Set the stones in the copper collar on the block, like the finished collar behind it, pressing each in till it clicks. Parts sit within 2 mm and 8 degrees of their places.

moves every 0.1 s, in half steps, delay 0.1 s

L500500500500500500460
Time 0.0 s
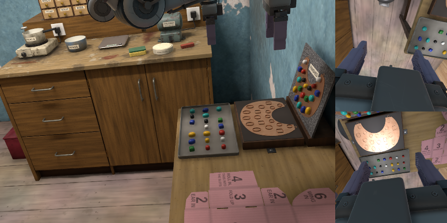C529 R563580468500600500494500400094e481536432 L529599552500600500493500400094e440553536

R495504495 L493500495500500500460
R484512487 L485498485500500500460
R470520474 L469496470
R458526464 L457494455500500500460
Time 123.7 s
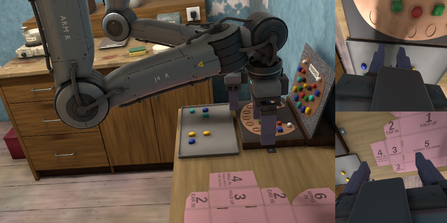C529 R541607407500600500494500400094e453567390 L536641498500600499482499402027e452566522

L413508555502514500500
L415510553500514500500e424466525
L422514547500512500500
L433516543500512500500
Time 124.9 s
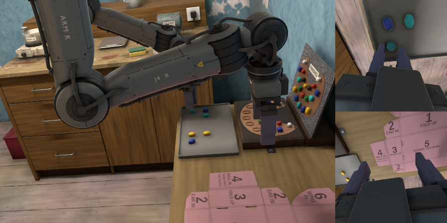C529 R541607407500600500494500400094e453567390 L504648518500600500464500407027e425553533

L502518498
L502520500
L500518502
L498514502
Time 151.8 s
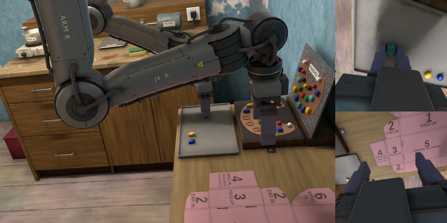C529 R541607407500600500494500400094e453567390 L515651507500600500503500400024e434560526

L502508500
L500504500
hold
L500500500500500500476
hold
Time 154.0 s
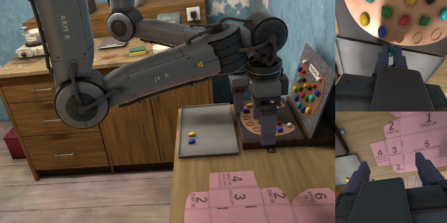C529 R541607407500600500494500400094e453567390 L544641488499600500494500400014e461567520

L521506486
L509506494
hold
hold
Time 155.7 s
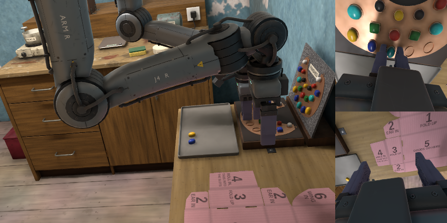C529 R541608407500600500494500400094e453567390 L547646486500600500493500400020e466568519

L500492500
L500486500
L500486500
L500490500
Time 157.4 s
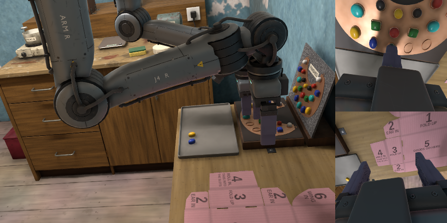C529 R541607407500600500494500400094e453567390 L547643486500600500493500400000e465567519

L496516501
L491524502
L489530504
L489536504
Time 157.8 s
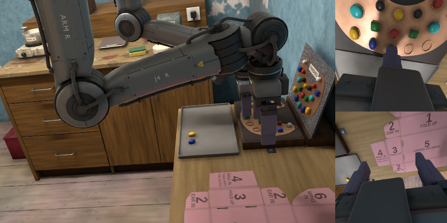C529 R541607407500600500494500400094e453567390 L547644486501600500493500400000e465567519

L487538504
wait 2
L493516503
L496496499500500502524
L485488493500494502500
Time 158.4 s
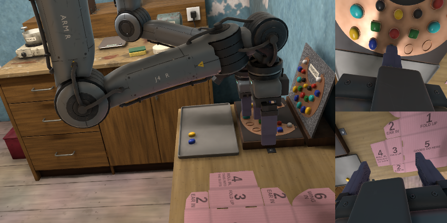C529 R541608407500600500494500400094e453567390 L547644486500600500493500400000e465568519

L470484488500488500500
L446488482500486500500
L427494474500484500500
L414500468500480500500
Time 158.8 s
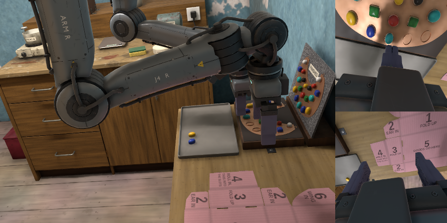C529 R541607407500600500494500400094e453567390 L540641483500600500501500400008e460567520

L409502465500478500500
L405506464500478500500
L407510466500480500500
L414514470500480500500
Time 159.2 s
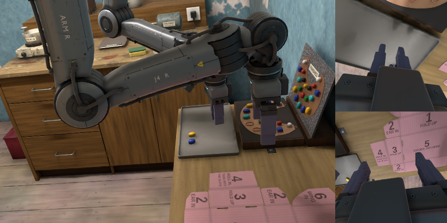C529 R541607407500600500494500400094e453567390 L520641476500600500517500401024e450565528

L426516472500480500500
L443520477500484500500
L460522486500488500500
L479516492
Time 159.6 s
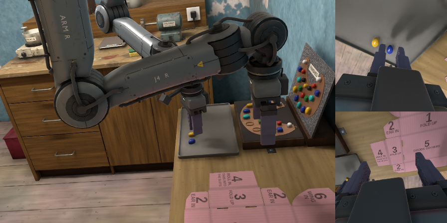C529 R541607407500600500494500400094e453567390 L504645470500600500531500405024e447563533

L493510495
L500506498
hold
hold
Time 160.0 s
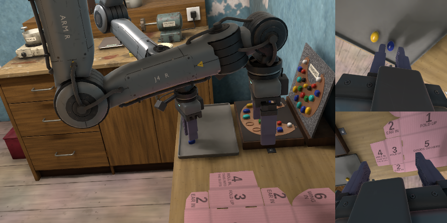C529 R541607407500600500494500400094e453567390 L501648469500600500533500406024e446563533

L500508502
L500516500
L500520500
L502520500
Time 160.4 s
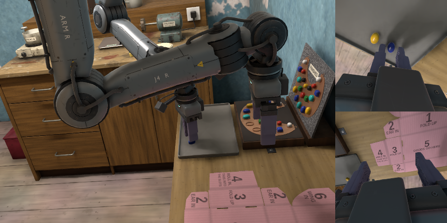C529 R541607407500600500494500400094e453567390 L501649469500600500533500406024e445563532

L500514500
L500510500
hold
hold
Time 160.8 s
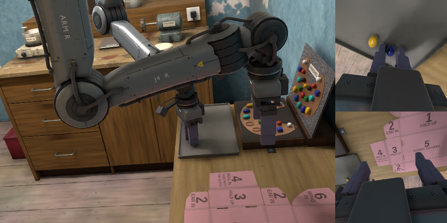C529 R541607407500600500494500400094e453567390 L501653469500600500533500406024e445563530

L500500500500500500476
hold
hold
hold
hold
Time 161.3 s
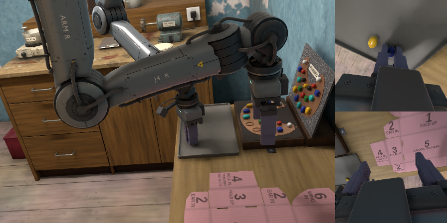C529 R541607407500600500494500400094e453567390 L501653469500600500533500406014e445563530

hold
L500498500
L500488500
L502478500
L516468503500506500500
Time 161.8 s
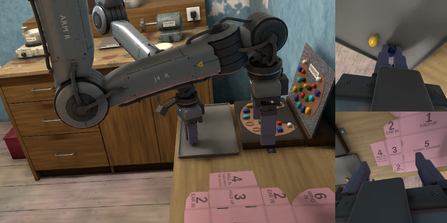C529 R541607407500600500494500400094e453567390 L501651469500600500533500406014e445563530

L531460506500512502500
L559462509500514500500
L579470511500516500500
L589478512500520500500
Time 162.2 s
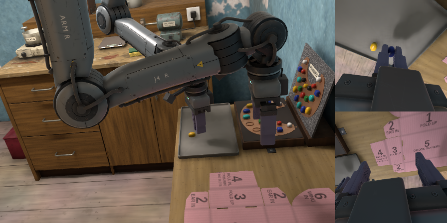C529 R541608407500600500494500400094e453567390 L510643471500600500524500403014e448564532

L591486515500522500500
L591492515500520500500
L589494514500520500500
L583498513500520500500
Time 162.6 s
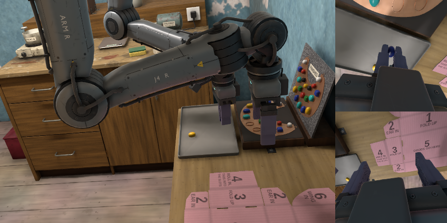C529 R541607407500600500494500400094e453567390 L530640474500600500509500400014e456566524

L573502512500518500500
L555504508500516498500
L542506506500512498500
L526506505500508500500
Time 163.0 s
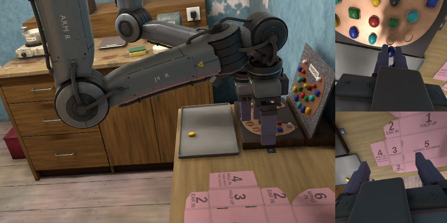C529 R541607407500600500494500400094e453567390 L545641476500600500495500400014e466568518

L512504502
L502504500
L500502500
hold
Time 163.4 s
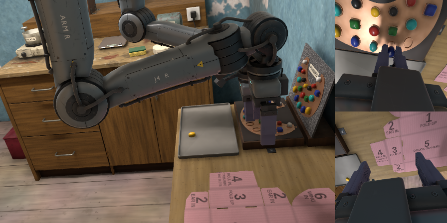C529 R541608407500600500494500400094e453567390 L548642476500600500493500400014e469568516

hold
L500508500
L502514500
L502514500
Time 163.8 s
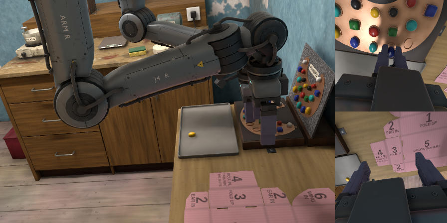C529 R541607407500600500494500400094e453567390 L548643476500600500493500400014e469568516

L500512500
L500510500
L500508500500498500510
L500504500500500500506
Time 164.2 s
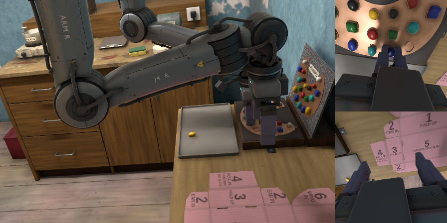C529 R541607407500600500494500400094e453567390 L548645476500600500493500400014e470568516

hold
hold
hold
hold
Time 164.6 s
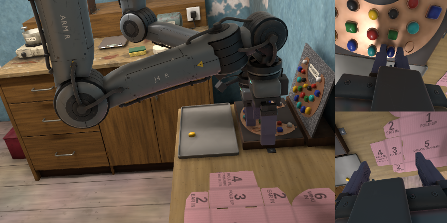C529 R541608407500600500494500400094e453567390 L548646476500600500493500400020e470568516

L500498500
L500492500
L500486500
L500486500
L500490500
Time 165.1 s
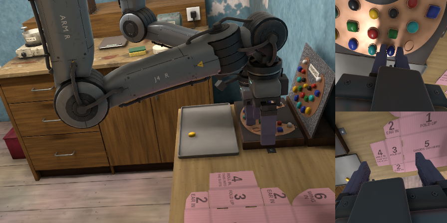C529 R541607407500600500494500400094e453567390 L548644476500600500493500400020e469568516

hold
L500498500
L500500500500500500480
hold
L500500500
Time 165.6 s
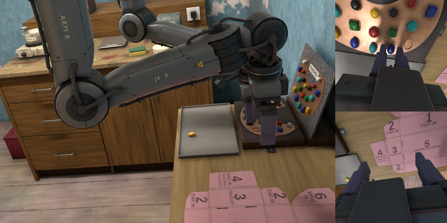C529 R541607407500600500494500400094e453567390 L548643476500600500493500400020e469568516

hold
hold
hold
hold
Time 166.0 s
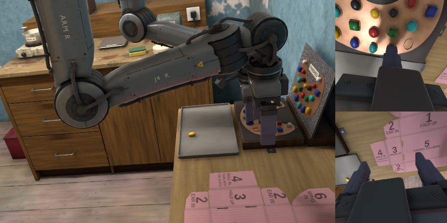C529 R541607407500600500494500400094e453567390 L548643476500600500493500400000e469568516

L500506500
L498512502
L496516501
L493524503
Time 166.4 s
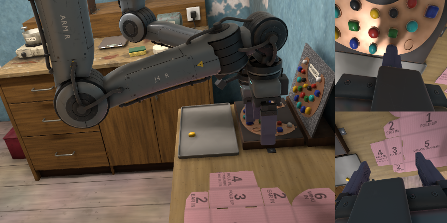C529 R541607407500600500494500400094e453567390 L548644476500600500493500400000e469567516

L491530504
L489534504
L489536506
hold
hold
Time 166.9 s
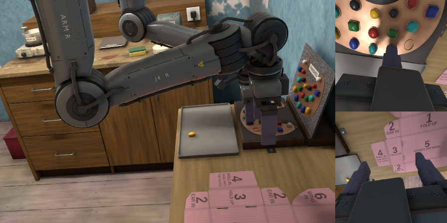C529 R541608407500600500494500400094e453567390 L548644476500600499493499400000e469567516

L493514503
L496496499502498500524
L486488499
L469484500500498500500
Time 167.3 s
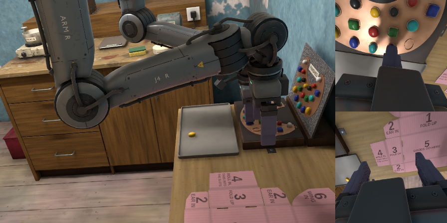C529 R541608407500600500494500400094e453567390 L547643476500600500494500400000e469568516

L446488504500496500500
L428494505500494500500
L414500504500494500500
L407504505500494500500
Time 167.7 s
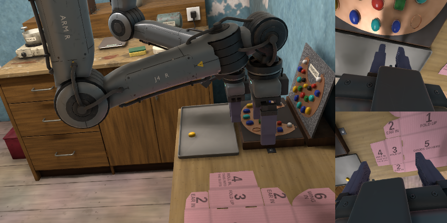C529 R541607407500600500494500400094e453567390 L534641477500600500497500400024e460567521

L404506505500494500500
L404510505
L414514504500496500500
L426516505500494500500
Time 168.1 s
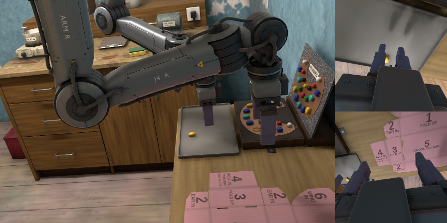C529 R541607407500600500494500400094e453567390 L513642478500600500501500400024e447563532

L444520504e480488529
L461520501500496502500e489492516
L480516500e493496505
L492512501500500500500e496500499
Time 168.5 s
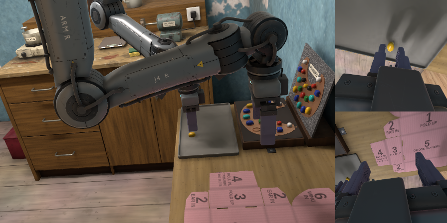C529 R541607407500600500494500400094e453567390 L502646479500600500504500400024e442560539

Le498500498
hold
hold
hold
L500508500
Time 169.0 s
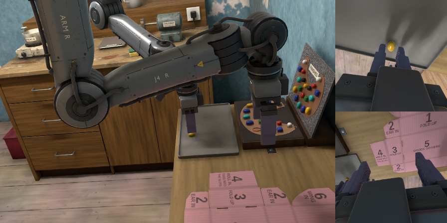C529 R541607407500600500494500400094e453567390 L502647479500600500504500400024e442560538

L500518500
L502520500500498500500
L502520500
L500514498
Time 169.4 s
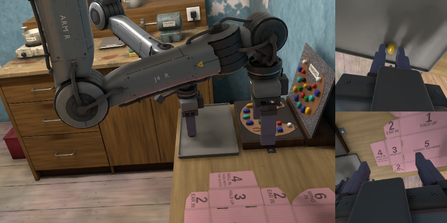C529 R541607407500600500494500400094e453567390 L502651479500600500505500400024e442561537

L500508500
hold
hold
L500502500500500500476
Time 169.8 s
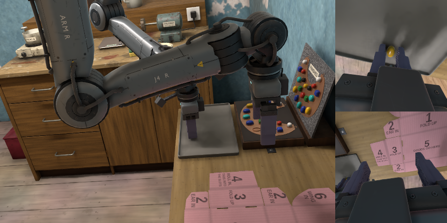C529 R541607407500600500494500400094e453567390 L502653479500600500505500400024e442561536

hold
L500500500
hold
hold
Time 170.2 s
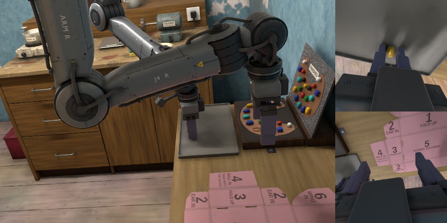C529 R541607407500600500494500400094e453567390 L502653479500600500505500400019e442561536

hold
L500498500
L500488500
L502478500
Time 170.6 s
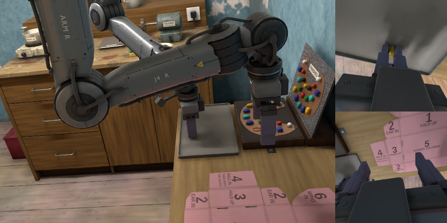C529 R541607407500600500494500400094e453567390 L502652479500600500505500400014e442561536

L517466497500502500500
L536460490500504500500
L564464485500504500500
L583472481500504500500
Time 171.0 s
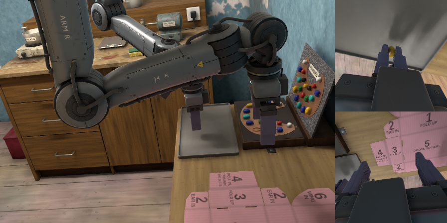C529 R541608407500600500494500400094e453567390 L510644477500600500503500400014e445562535

L594478477500506500500
L596484477500506500500
L596492477500506500500
L593496479500506500500
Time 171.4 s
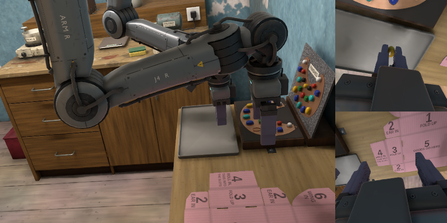C529 R541607407500600500494500400094e453567390 L528641473500600500499500400014e454566526

L587498480500506500500
L574500483500506500500
L559504487
L543506490500502498500
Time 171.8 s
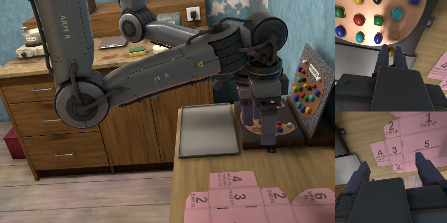C529 R541607407500600500494500400094e453567390 L546640469499600500495500400014e469568516

L525506495
L513504498500502500500
L504504499
hold
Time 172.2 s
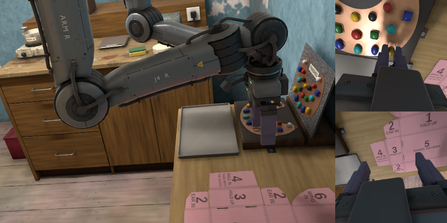C529 R541607407500600500494500400094e453567390 L551642467500600500493500400014e475567513

hold
hold
hold
L500506500
L500514500
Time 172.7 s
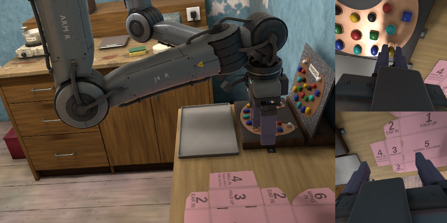C529 R541607407500600500494500400094e453567390 L551642467500600500493500400014e475567513

L500514500
L500512500
L500510500
L500508500498500500510
